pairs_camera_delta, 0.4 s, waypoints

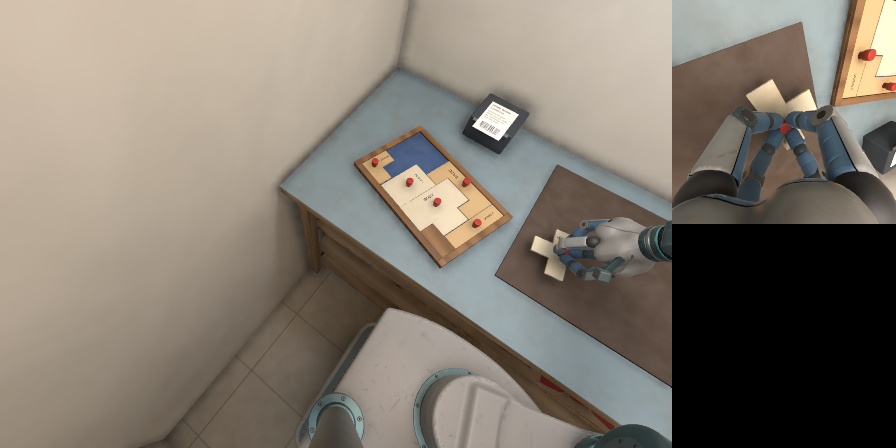R 504 60 702, -19 16 97, 21 -96 20, 12, tips 0 -15 157, 17 0 157, 0 16 157, -14 0 156. Base. Camera 727, 0 -44 -90

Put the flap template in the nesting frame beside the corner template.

position x=-38 y=-38 z=-2 rotation rx=+0.1 ry=+1.4 rz=+3.1 grip=-12 thumb thumb_x=+0 thumb_y=+15 thumb_z=-8 index index_x=-24 index_y=+0 index_z=-14 middle middle_x=+0 middle_y=-23 middle_z=-14 ring ring_x=+21 ring_y=+0 ring_z=-13 | base forward=+0 left=+0 turn_left=+0.0
